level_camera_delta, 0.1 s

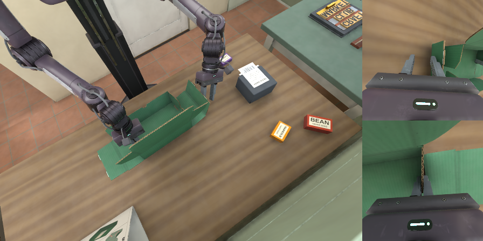R -246 714 216, 15 95 -26, -86 -1 -51, 4. L 49 678 404, -9 82 -56, -78 -41 -47, 39. Base. Camera 732, -9 91 41, 100 9 0

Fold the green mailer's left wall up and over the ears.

R502511504501497500499 L483482488488496503501 B500500501
